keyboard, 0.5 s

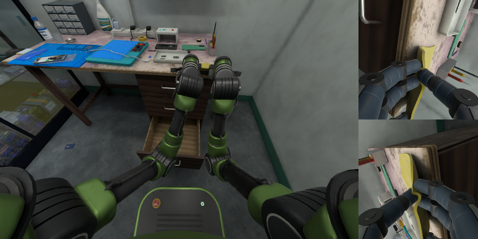R 169 314 554, 2 54 84, -17 83 -53, 0, tips 0 -6 146, 12 4 148, -12 5 147. L 65 313 564, 15 54 83, -7 -83 56, 0, tips 0 7 146, 12 -5 147, -12 -4 148. Base. Head 1 52. Camera 995, 0 79 62, 100 0 0

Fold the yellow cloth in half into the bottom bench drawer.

R> a3 r11 s29 k1 L> a3 r11 s28 k1
